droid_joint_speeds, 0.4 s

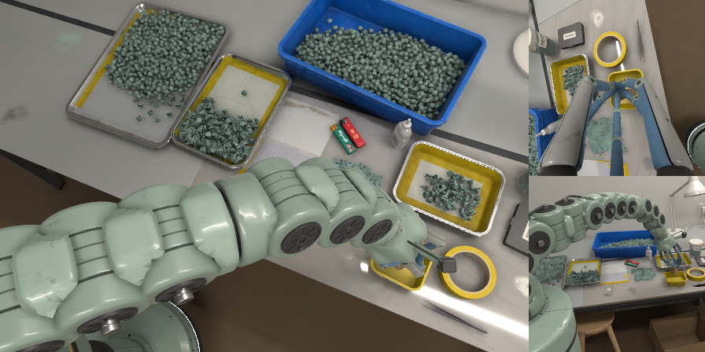R joints 52 29 -4 5 163 -15 35, 511 -603 106, 16 -45 -88, -30 82 -48, 2, tips 0 -7 193, 3 -1 193, 4 5 191, -4 6 191, -3 -1 193. Torso joints 188. Camera 307 -460 808, 32 22 -92, 39 -92 -8

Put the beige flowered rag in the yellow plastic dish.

[-0.01, 0.07, 0.01, -0.07, 0.00, -0.04, -0.03, 0.72, 0.000, 0.000, 0.000, 0.000, 0.000, 0.000, 0.000, 0.000, 0.000, 0.000, 0.000, 0.000, 0.000, 0.000, 0.000, 0.000]
